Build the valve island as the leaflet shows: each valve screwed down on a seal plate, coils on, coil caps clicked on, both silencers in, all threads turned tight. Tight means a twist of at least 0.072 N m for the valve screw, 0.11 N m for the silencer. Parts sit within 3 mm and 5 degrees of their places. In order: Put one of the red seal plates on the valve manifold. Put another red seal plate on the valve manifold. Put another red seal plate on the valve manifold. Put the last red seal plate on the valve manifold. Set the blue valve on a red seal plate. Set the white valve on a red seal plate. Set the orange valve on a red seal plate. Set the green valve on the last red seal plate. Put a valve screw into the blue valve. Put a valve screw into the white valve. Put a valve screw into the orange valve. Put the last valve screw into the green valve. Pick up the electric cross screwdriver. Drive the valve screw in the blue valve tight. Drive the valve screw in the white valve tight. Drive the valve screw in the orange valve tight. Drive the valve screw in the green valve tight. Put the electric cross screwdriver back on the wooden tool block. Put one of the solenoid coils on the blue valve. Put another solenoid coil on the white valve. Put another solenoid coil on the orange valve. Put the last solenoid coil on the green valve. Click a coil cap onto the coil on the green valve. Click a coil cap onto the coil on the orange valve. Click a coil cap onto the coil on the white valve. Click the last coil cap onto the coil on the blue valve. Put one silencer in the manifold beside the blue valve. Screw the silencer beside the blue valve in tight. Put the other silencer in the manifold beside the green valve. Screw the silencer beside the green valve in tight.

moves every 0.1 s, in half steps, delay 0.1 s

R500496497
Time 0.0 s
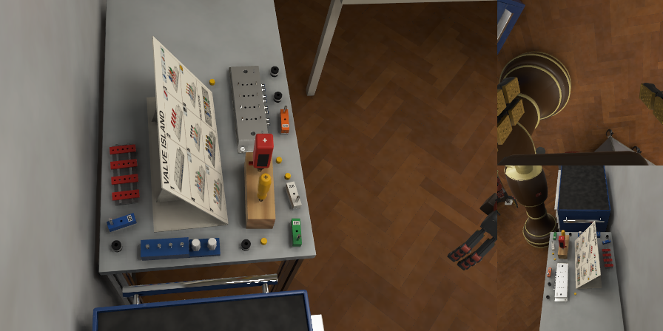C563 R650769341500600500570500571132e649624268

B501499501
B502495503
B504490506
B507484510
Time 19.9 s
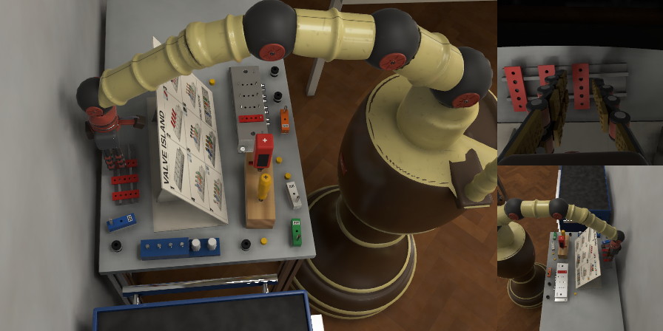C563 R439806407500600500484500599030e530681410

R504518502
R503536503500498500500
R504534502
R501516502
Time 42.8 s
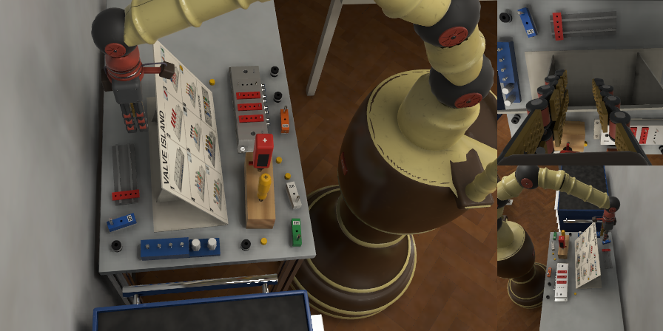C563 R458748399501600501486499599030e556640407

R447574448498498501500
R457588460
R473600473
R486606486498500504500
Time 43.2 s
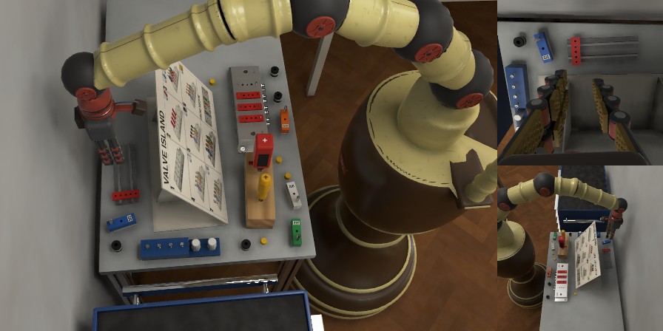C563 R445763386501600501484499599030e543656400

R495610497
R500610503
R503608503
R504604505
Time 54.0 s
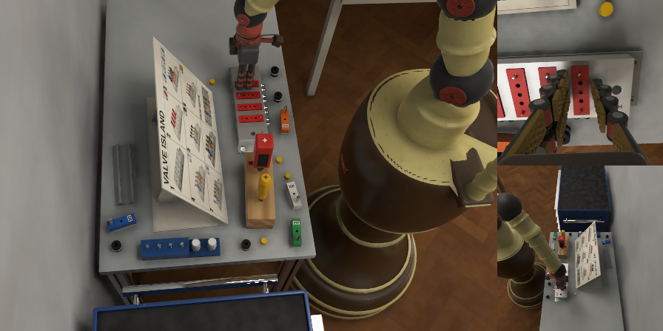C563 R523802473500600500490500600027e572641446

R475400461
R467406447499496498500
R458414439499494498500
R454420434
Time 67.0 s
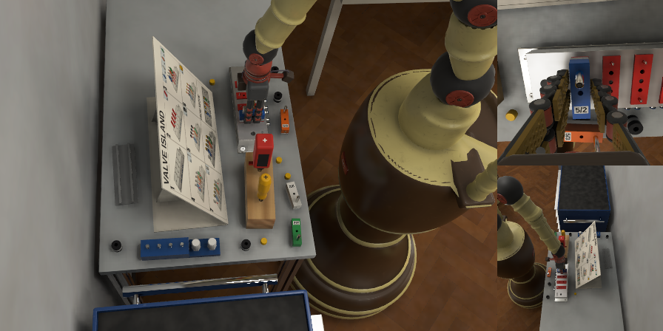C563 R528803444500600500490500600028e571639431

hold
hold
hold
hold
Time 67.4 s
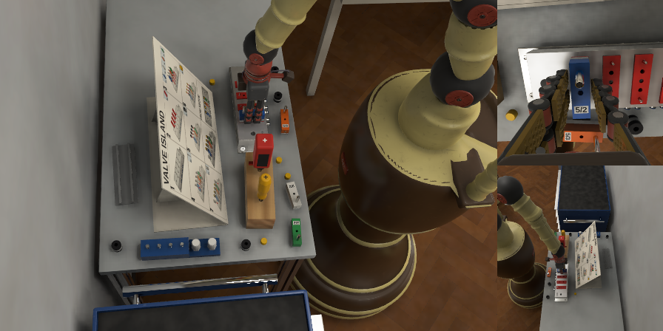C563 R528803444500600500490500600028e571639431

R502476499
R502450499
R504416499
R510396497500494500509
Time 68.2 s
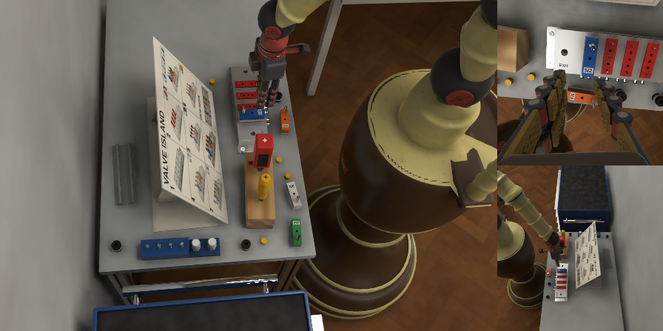C563 R535775439499600500471499596036e593622425

R582476430500424497500
R573494425500422497500
R560510419499420498500
R547520412497420497500
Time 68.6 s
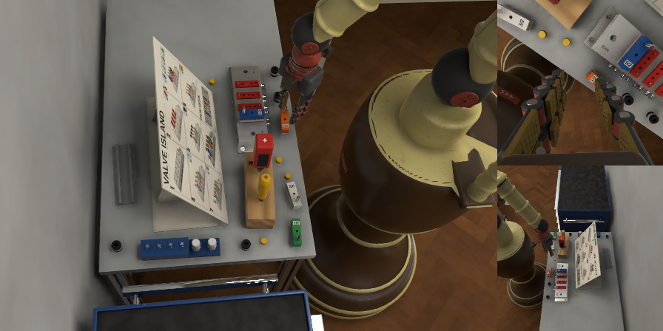C563 R553771422499600501420499560037e611615416

R532532406499422498500
R521542400499422498500
R511554397499424498500
R504564401496428498500
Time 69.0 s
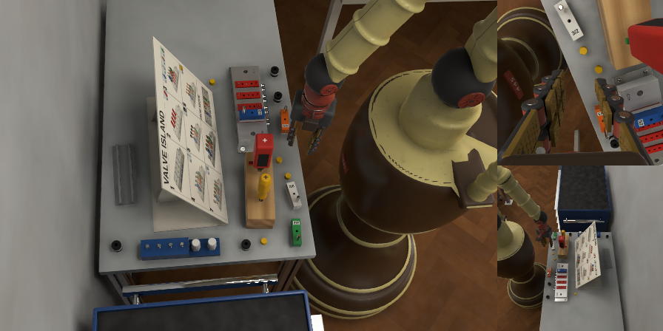C563 R558780401500600502400500508037e605619408

R500572418496442498500
R499574439496458501500
R500560466496476501500
R503542487496490501500
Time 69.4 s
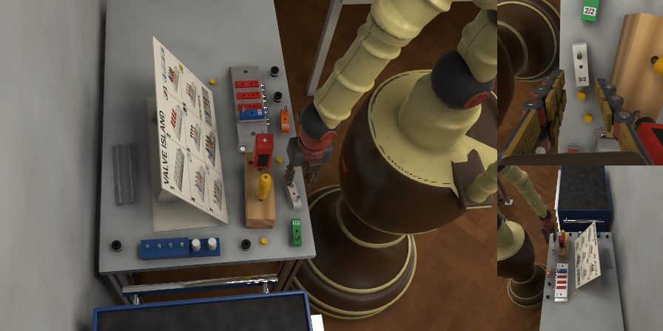C563 R557795387500600501403501476037e591628399

R503520500
hold
hold
hold
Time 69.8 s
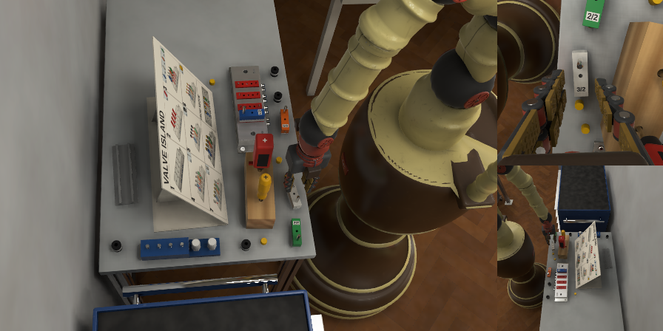C563 R557798387500600500403500475037e589630398

R501524502
R500550503
R500558503
R500548503
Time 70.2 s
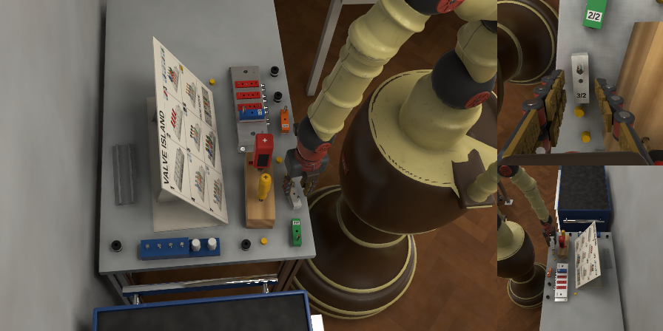C563 R557805387500600500403500475037e584634396

R503534503
R504522502
hold
R501500502
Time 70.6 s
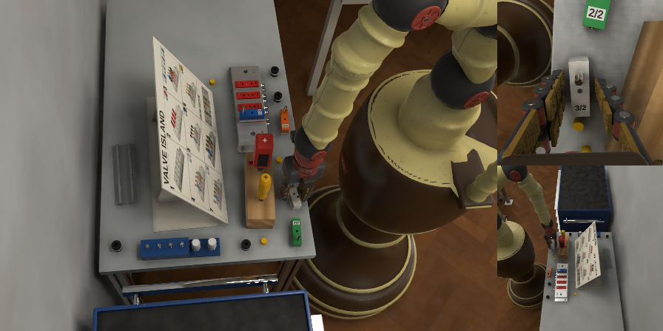C563 R557813387500600500403500475037e577641394

hold
R501498502500500500483
hold
hold
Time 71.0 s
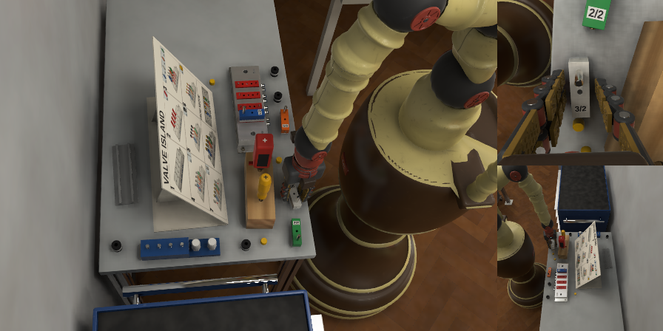C563 R557813387500600500403500475037e577641394

hold
hold
hold
hold
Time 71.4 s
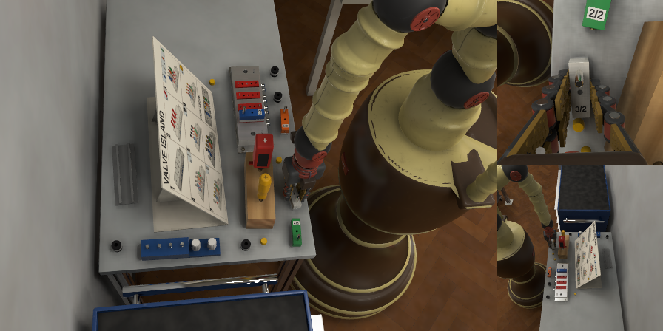C563 R557813387500600500403500475022e577641394

hold
R503498503500500500496
hold
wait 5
R501480504500502500490
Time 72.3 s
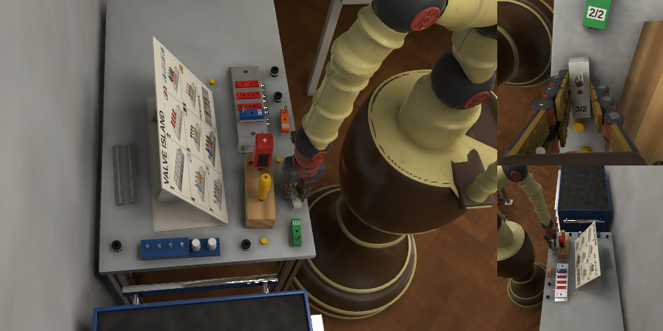C563 R557813387500600500403500475022e577641394

R502460512500506500500
R502436534500520500500
R507422562500534500500
R506418583500548500500
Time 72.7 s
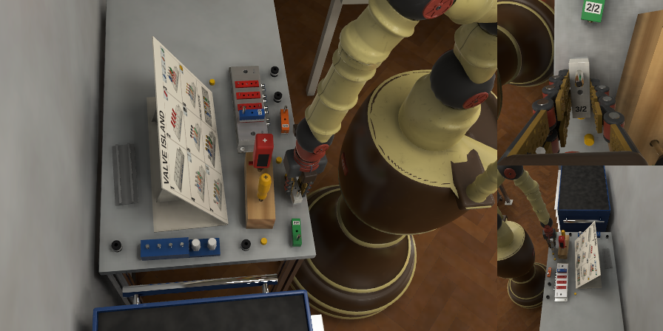C563 R557806390500600500402500481021e582635398

R503422596502558499500
R497428601502562499500
R491432603502566499500
R480438605503570497500
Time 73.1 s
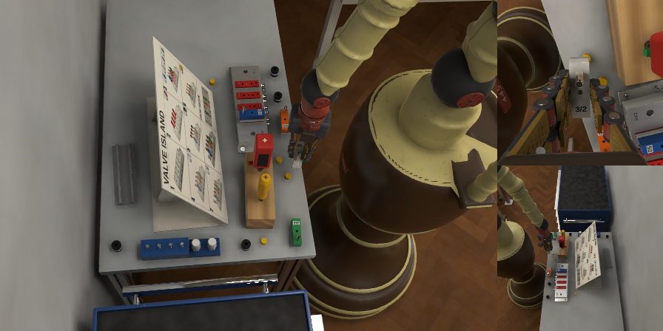C563 R557788412499600498404500526021e600621414

R468444606504574499500
R453454603504576499500
R441464598503576497500
R427482591502576499500
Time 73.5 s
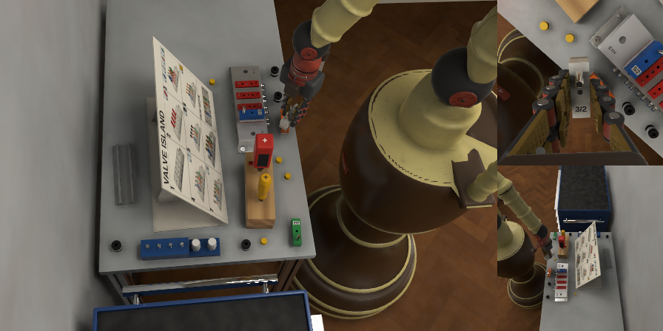C563 R549777433500600499431501572021e601619422

R421502586503576500500
R423536573503568500500
R432564559503556500500
R455582540503538503500
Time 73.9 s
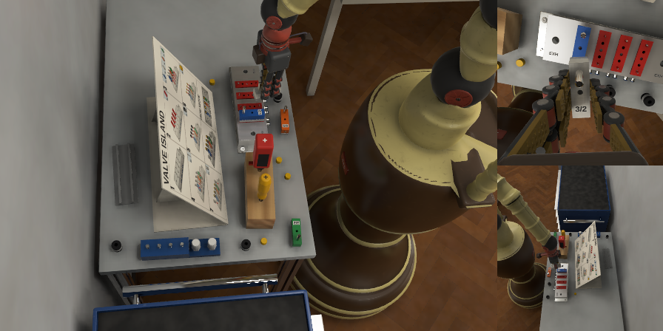C563 R535779448501600499471501596021e590624429

R477584522503520503500
R494568508503510503500
R498544501
R500518497
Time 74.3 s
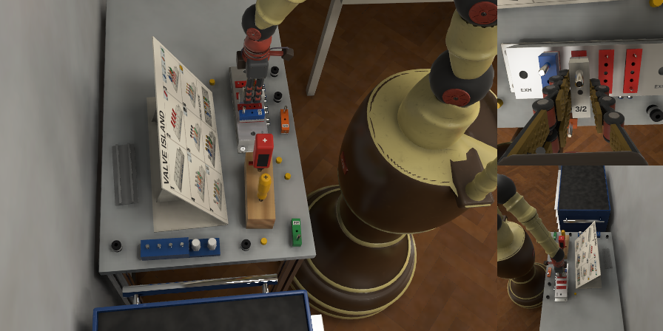C563 R528796454501600500490500599021e576635436

hold
R502498499
hold
hold
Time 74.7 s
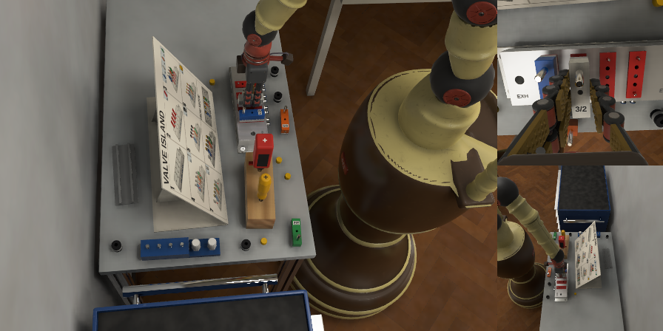C563 R528799454500600500490500600021e574637436

R502496499
R502498499
R502502496499498498500
R502506496
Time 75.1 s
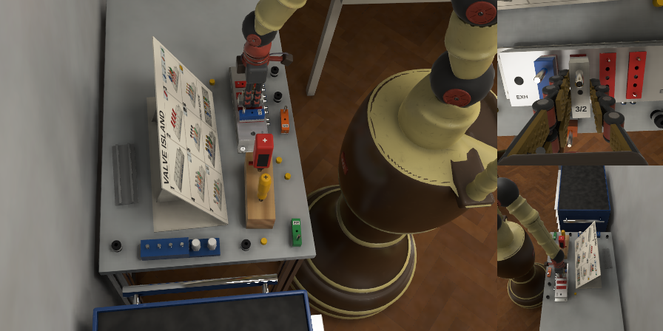C563 R528800454500600500490500599021e573638436

R502508499
R502510499
R502510499
R502508499
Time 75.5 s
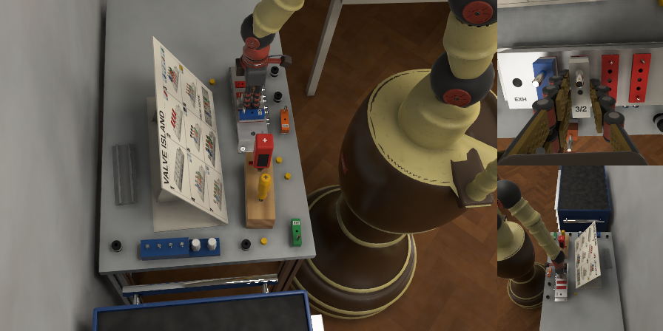C563 R527803454501600500489500599021e572640437

hold
hold
R502500499502500499510
R502500499502500499506
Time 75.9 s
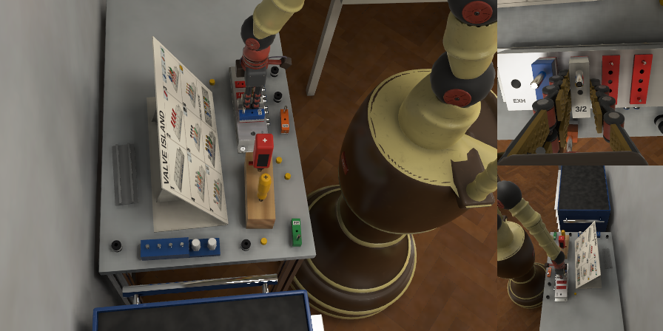C563 R527803454501600500489500599021e571640437

hold
hold
hold
hold
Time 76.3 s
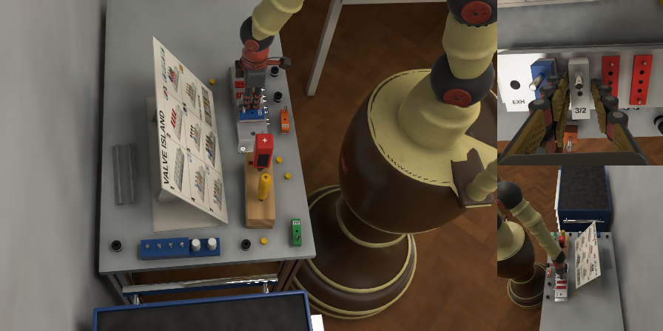C563 R527803454501600500489500599027e571640437

hold
hold
hold
hold
R506496498
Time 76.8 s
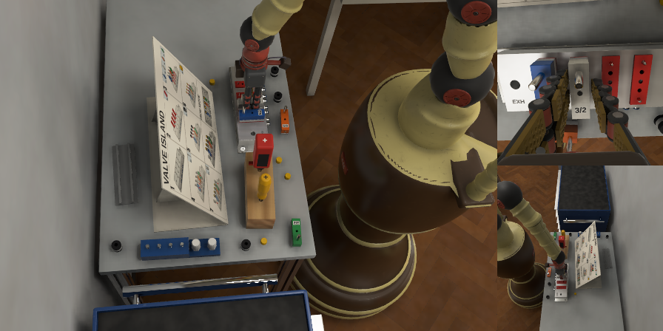C563 R527803454501600500489500599027e571640437

hold
hold
hold
R502476499
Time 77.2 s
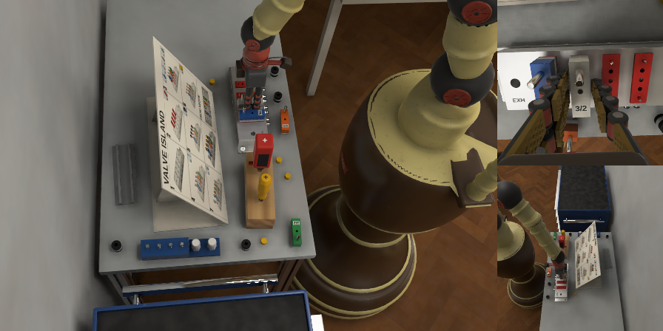C563 R528803454501600500489500599027e571640437

R502450499
R502416499498502501500
R507394496500508500509
R515390493500526500500
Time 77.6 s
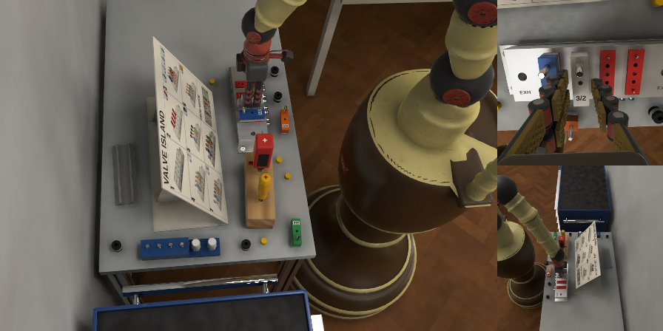C563 R528791454501600500491500600028e581630433

R527404488500548500500
R537438488499566498500
R541474487499574498500
R543506486499578498500
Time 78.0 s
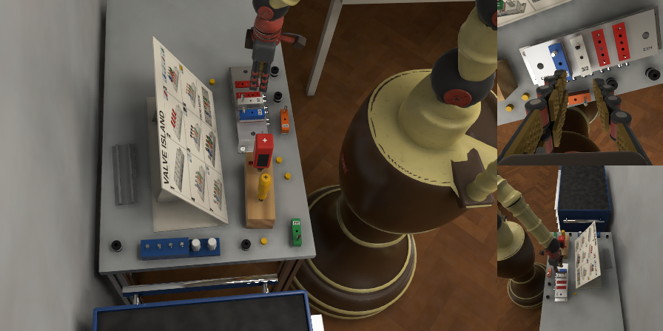C563 R533775452500600500521500598035e592622429

R543520486500578500500
R544530487500578500500
R544534487500578500500
R545544486500578500500
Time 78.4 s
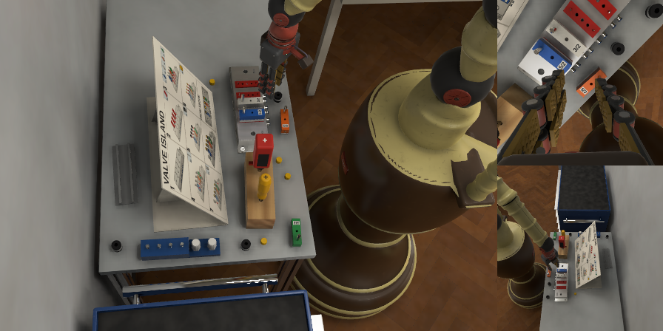C563 R543780449500600500576500565037e595623429

R543552486500576500500
R541558487500570500500
R535556489500562500500
R525546492500542500500
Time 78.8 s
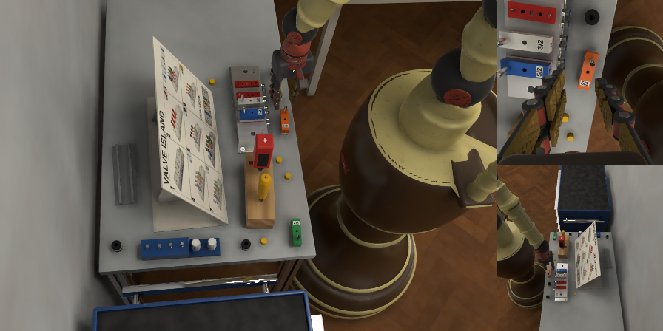C563 R551791446501600500599499516037e590628431

R513534494500520500500
R504518499
hold
R503496500500500503500
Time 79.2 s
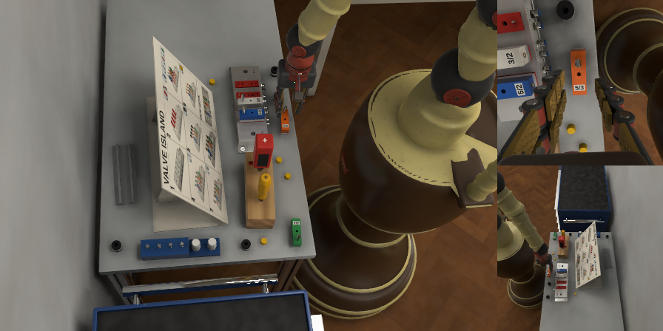C563 R553798446501600500600499502037e587631432

hold
hold
hold
hold
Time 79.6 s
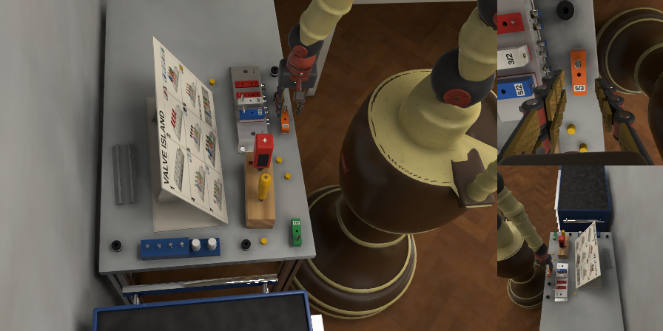C563 R554798446500600500600500502037e587631432

R500498500
R500498500
R500498500
hold
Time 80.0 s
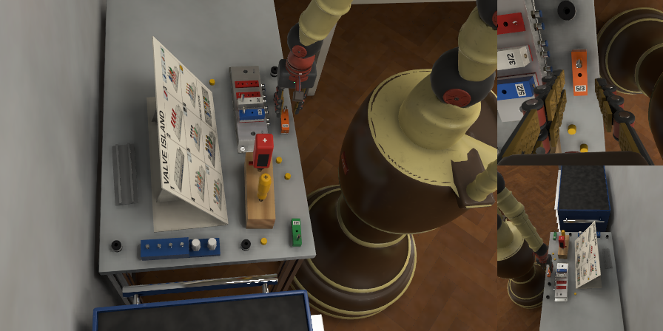C563 R553798446500600500600500502037e587631433

hold
R502524499
R502548499502500499500
R502558499
R502550499
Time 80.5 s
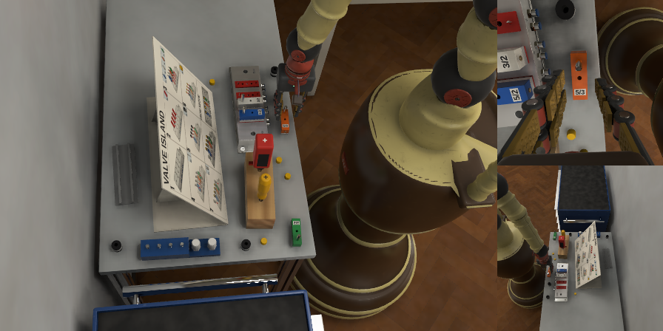C563 R553804446500600500600500502037e582635434

R504534499
R506520501
R503508500
hold
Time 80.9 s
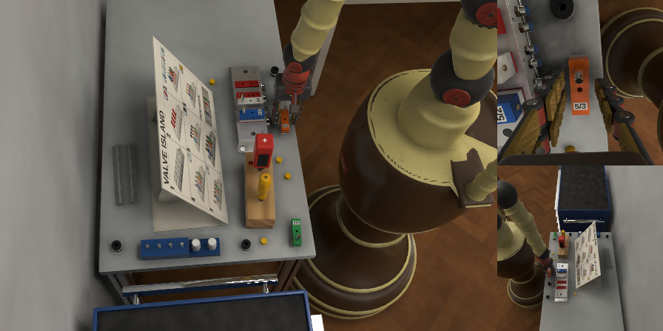C563 R553812446501600500600499502037e576641436

hold
R502498499500502500482
hold
hold
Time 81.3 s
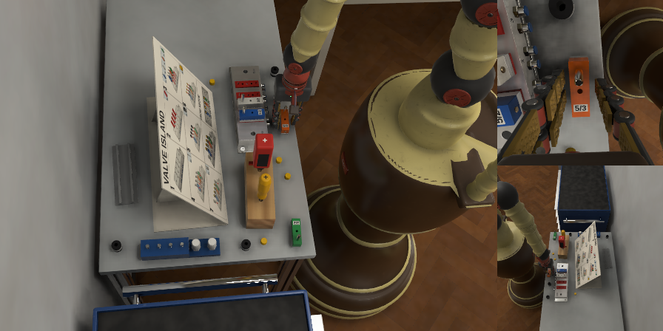C563 R553813446501600500600499501037e576642436

hold
hold
hold
hold
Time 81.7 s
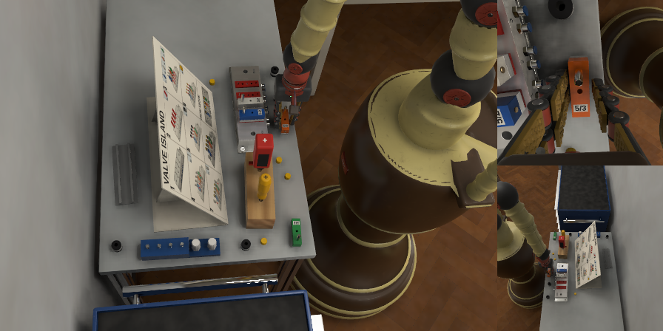C563 R553813446501600500600499501025e576642436

hold
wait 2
R502480499500498500490
R498460501500494500500
R489434509501478502500
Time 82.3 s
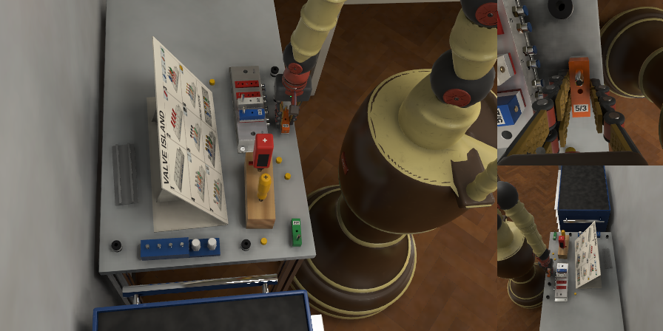C563 R553811445501600500600499502022e578639435

R480418517500460500500
R471420521500444500500
R463432525499434498500
R460448527499428498500
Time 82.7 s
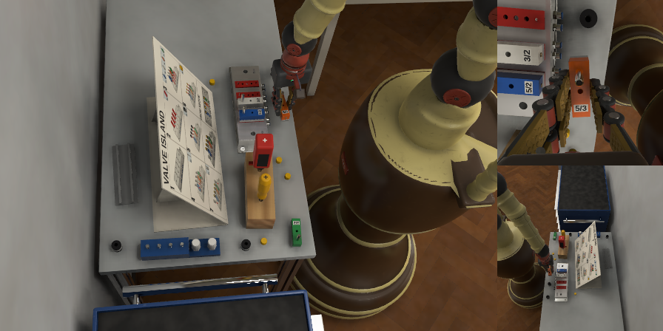C563 R549797448500600500596500528022e586631433

R459456531500428500500
R462466529500428500500
R463470528501428502500
R463478528503428500500
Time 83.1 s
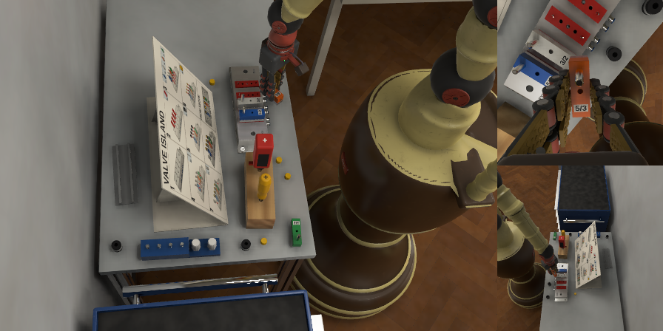C563 R540788455500600500568500573021e588628434

R463486528503428500500
R460500527500428500500
R463514525500430500500
R472540520501444502500
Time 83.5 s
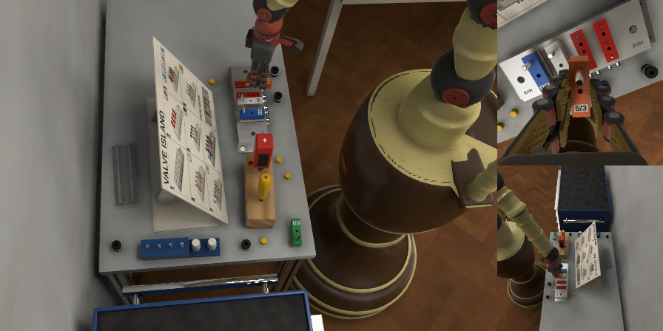C563 R532786461500600500521500598021e584629436

R483558514501462502500
R492554506501480502500
R498536501
R503516497
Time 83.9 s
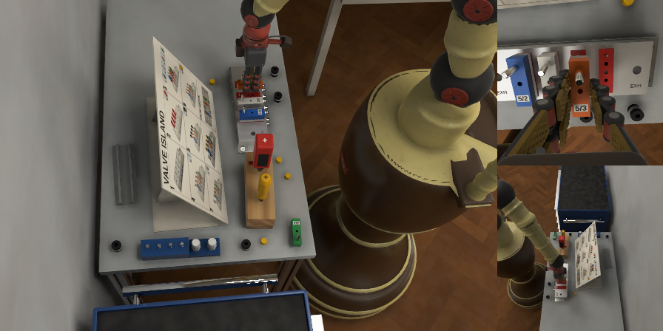C563 R527796464501600500491500600021e575637441

hold
hold
hold
R503502497
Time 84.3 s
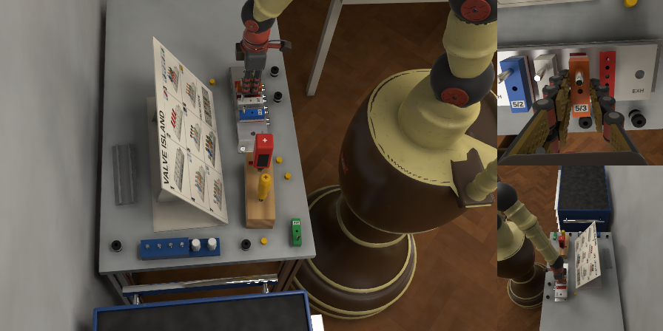C563 R527799464500600501490499600021e574639442

R502506496498498501500
R502508496
R502508499
R502510499
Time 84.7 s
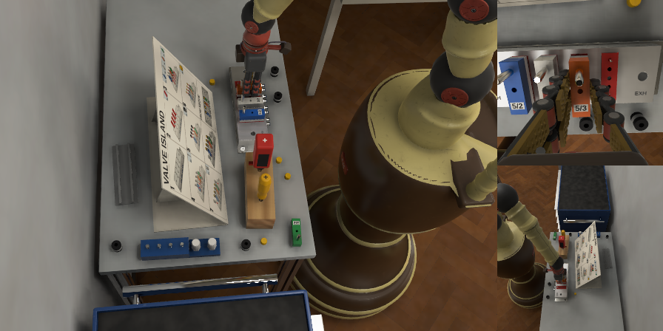C563 R527801464500600500490500599021e573640442

R502510499
R502504499
hold
hold
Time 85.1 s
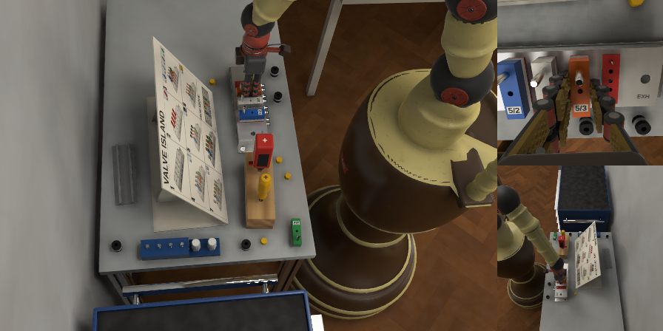C563 R527803464500600500490500599021e572641443

R502500499500500500510
R502500499500500500506
hold
hold
hold
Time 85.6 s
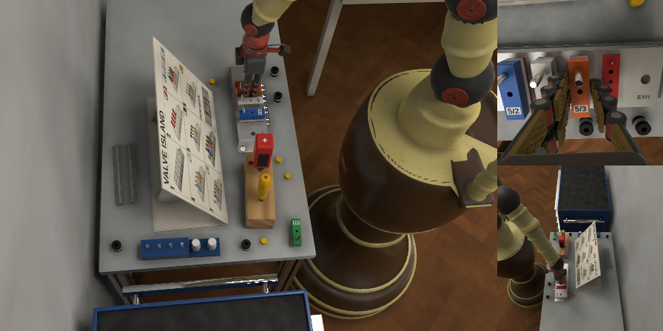C563 R527803464500600500490500599028e572641443

R505496496
hold
hold
hold
